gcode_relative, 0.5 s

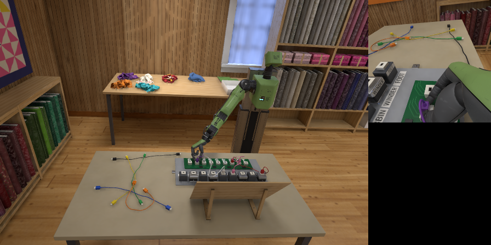R 668 -509 887, 61 10 -78, 2 -99 -11, 4, tips 14 32 124, 16 59 125, 7 44 69, -10 42 62. Base. Camera 1864 -545 1801, -88 -5 -47, -9 99 6

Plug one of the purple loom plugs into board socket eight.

G91 G1 X-13.6 Y-6.6 Z7.0 A-1.2 B1.0 C-1.1 S13.0
M100 (thumb) 1.1 -2.6 -0.2
M100 (index) 0.7 -0.4 -0.3
M100 (middle) -0.9 0.4 2.3
M100 (ring) 0.0 -1.9 1.5
